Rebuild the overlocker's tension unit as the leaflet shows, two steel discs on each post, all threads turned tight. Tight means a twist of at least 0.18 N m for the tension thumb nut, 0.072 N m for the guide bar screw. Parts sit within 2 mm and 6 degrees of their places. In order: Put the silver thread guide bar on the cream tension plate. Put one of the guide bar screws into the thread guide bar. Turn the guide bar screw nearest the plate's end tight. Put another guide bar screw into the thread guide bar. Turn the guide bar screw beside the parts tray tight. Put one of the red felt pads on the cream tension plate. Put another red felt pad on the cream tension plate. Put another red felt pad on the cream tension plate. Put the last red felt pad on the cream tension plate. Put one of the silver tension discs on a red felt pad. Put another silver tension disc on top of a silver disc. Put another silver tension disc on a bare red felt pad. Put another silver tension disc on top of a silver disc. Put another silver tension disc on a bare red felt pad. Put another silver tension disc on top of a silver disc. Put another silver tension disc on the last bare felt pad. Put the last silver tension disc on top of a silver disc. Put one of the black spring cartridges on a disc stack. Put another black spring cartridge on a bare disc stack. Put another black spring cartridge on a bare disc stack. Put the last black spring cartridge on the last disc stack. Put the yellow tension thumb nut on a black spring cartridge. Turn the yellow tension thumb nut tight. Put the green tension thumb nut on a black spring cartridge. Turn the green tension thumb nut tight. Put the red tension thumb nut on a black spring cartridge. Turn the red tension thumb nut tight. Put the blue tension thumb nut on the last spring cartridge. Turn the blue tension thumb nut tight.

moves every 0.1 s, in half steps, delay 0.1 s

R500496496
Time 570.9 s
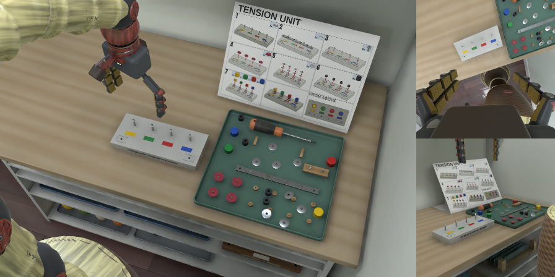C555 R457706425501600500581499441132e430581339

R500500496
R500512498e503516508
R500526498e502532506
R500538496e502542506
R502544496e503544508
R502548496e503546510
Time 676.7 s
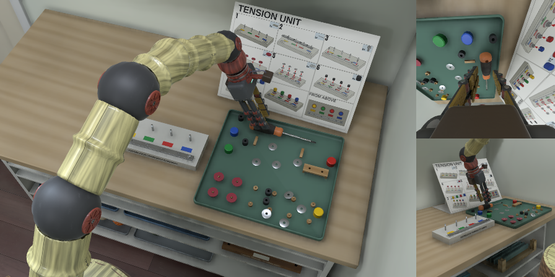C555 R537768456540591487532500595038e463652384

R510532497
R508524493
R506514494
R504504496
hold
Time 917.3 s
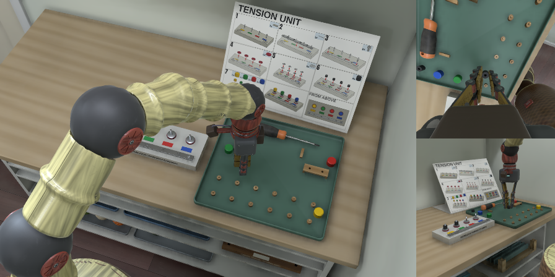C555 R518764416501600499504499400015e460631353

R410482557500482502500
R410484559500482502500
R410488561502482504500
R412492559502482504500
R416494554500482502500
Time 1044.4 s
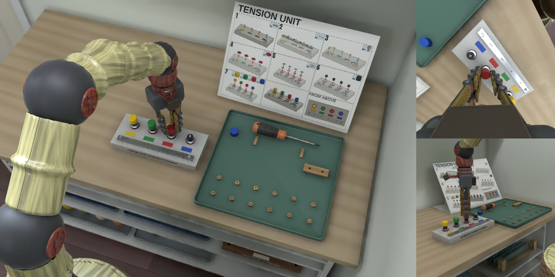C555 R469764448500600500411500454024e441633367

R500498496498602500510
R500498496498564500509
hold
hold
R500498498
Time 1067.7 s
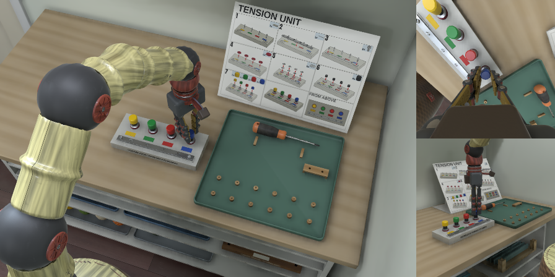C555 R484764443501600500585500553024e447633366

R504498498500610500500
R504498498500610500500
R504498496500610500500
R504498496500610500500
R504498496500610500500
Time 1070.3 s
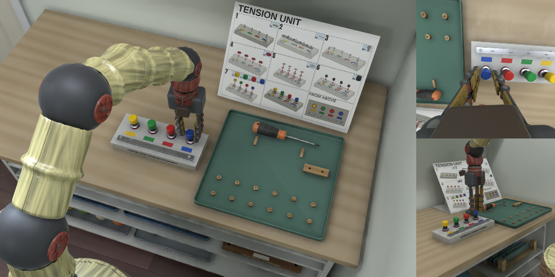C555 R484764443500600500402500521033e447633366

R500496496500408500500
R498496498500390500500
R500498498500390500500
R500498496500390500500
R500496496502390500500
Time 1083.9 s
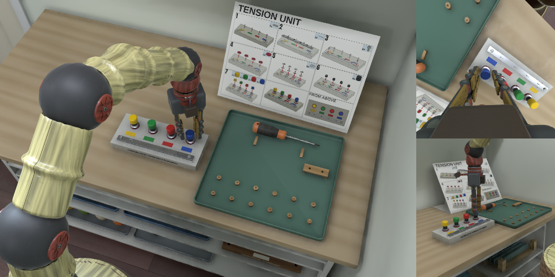C555 R483765443500600500409500459033e447633366

R502496498500392500500
R502496498500394500500
R502498496500394500500
R500496496502392500500
R500496498502392500500
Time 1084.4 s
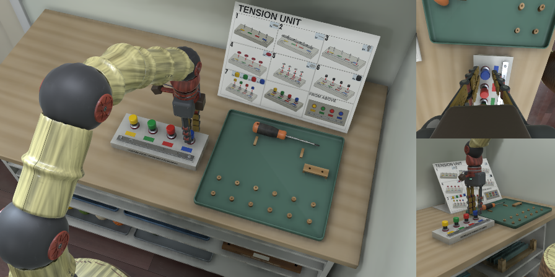C555 R484765443500600499487499401033e447633366

R502496498500394500500
R502498498500394500500
R502498498500392500500
R502496498500392500500
R500496498500392500500
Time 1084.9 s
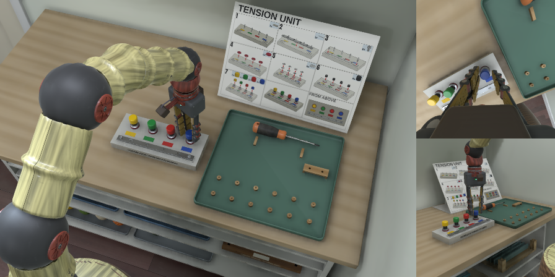C555 R484765443500600499578499437033e447633366

R500496498502392500500
R500496498502394500500
R500496498500394500500
R500498498500392500500
R500498498500400500483
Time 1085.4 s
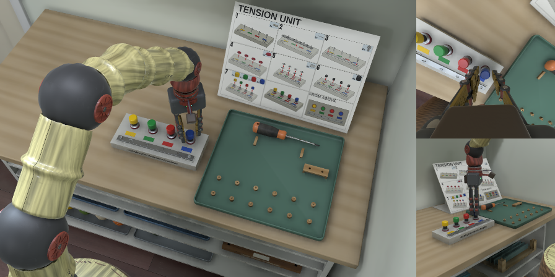C555 R484765443500600500594500533033e447633366

R500496498500440500500
R500496498502490500500
R502496496502548500500
R502496496500594500500
R502496498500612500500
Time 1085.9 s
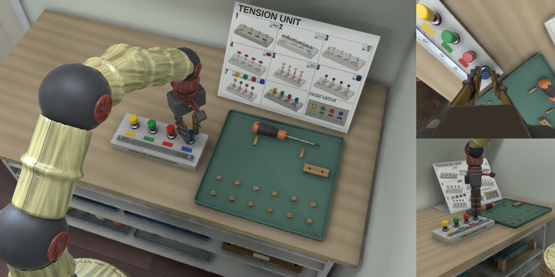C555 R484765443500600500590500544025e447633366

R502496498500616500500
R502496498500616500500
R502496498500616500500
R502496498500616500500
R502496496500616500500
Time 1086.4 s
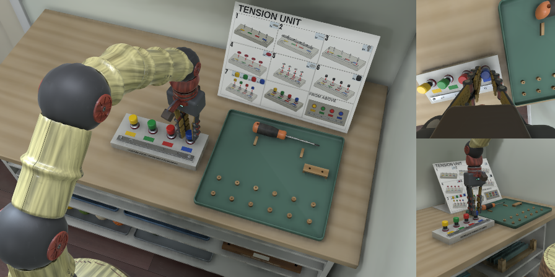C555 R483765443501600500580499440024e447633366

R502496496500616500500
R502496496500616500500
R502496496500616500500
R502496496500616500500
R502496496500618500500
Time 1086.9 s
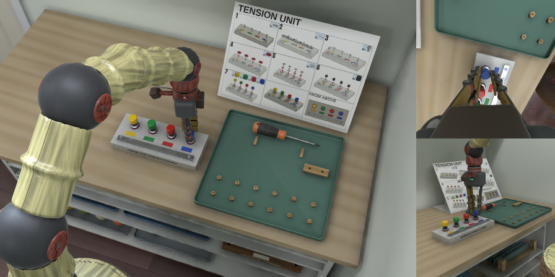C555 R483765443500600500484500401024e447633366

R502496496500610500490
R502496496500572500500
R502496496500536500500
R502496496500526500500
R502496496500528500500
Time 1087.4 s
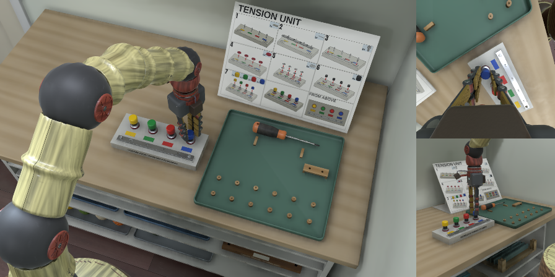C555 R483765444500600500426500433024e447633366

R502496496500520500500
R502496496500510500500
hold
hold
R502496494500502500512
hold
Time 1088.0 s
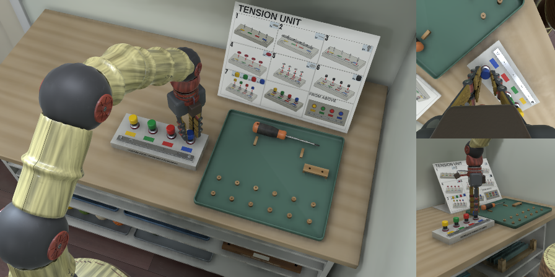C555 R483765444500600500419500441023e447633366

hold
hold
hold
hold
R498486498
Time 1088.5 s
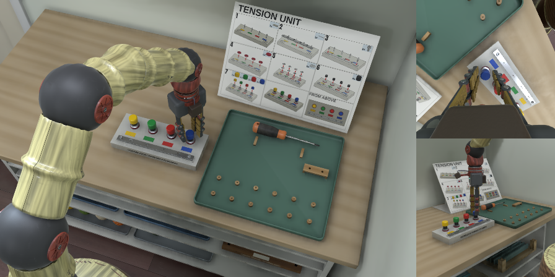C555 R484765443499600500418500442036e447633366

R498468498
R497446492
R495430482
R490426475500500500524
R488432471
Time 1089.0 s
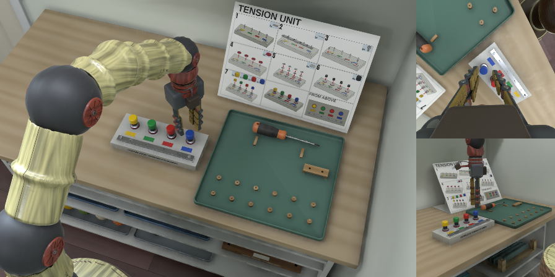C555 R482753441500600500418500442036e445629360

R488440475
R490450479498498502500
R495464484
R497474488
R497482492
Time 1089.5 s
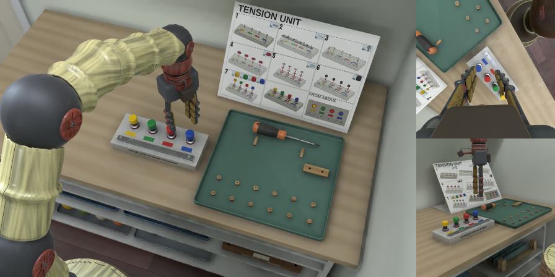C555 R480740436499600500419499441052e440623351

hold
hold
hold
hold
hold
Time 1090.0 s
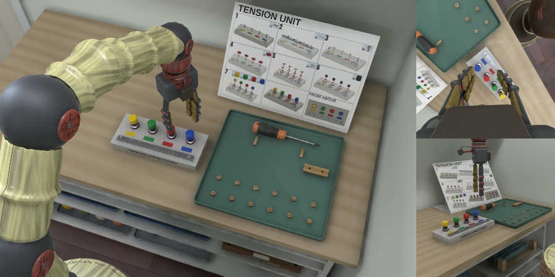C555 R480739435499600500419499441060e440622350

hold
hold
hold
hold
hold
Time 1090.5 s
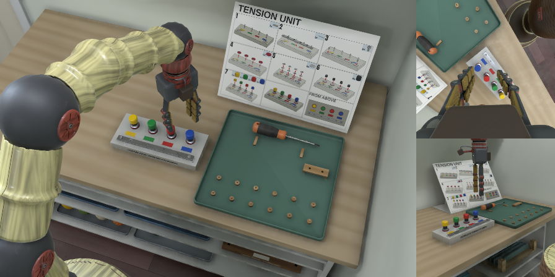C555 R480739435499600500419499441060e440622350

hold
hold
hold
hold
hold
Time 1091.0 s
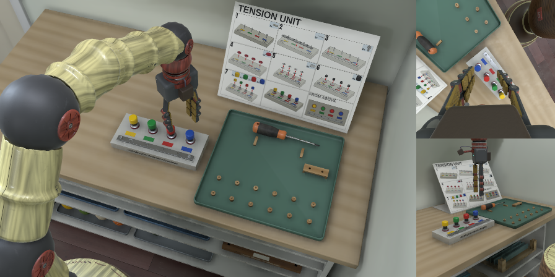C555 R480739435499600500419499441060e440622350

done
